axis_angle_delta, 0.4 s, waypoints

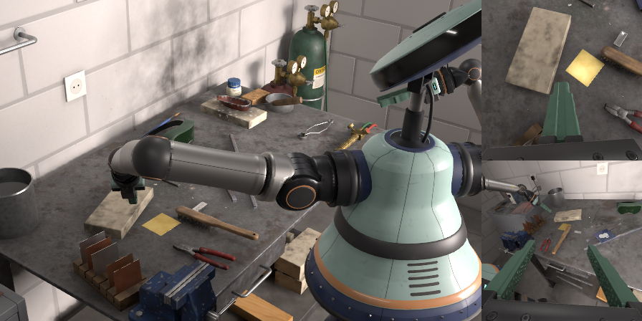R 390 -91 397, 17 91 -38, 90 -30 -32, 80. L 417 558 135, 54 -9 -84, -11 -99 3, 0. Camera -1057 577 1107, 85 -18 -50, -18 -98 3

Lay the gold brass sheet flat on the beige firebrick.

right position: 0.0 0.0 0.0
left position: -0.5 0.8 -3.9; rotation: 0.06 0.18 -0.98 8.1
